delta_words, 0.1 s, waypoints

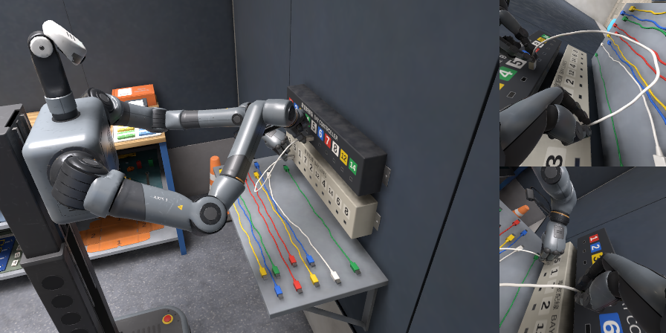R 151 590 1061, 49 86 14, 5 -19 98, 0, tips 16 37 124, 24 53 125, 6 44 66, -13 41 58. L 106 748 1202, 48 87 14, -57 19 80, 0, tips 17 -37 124, 24 -53 126, 6 -45 64, -13 -42 57. Base. Camera 870, -2 55 84, 100 4 0

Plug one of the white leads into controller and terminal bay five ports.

R right 13 up 1 away 5 tipright 1t502515495i499487494m500500498r500501499 L right 20 down 2 away 7 tipaway 0t502485495i499514494m500500500r500499499 B500500500
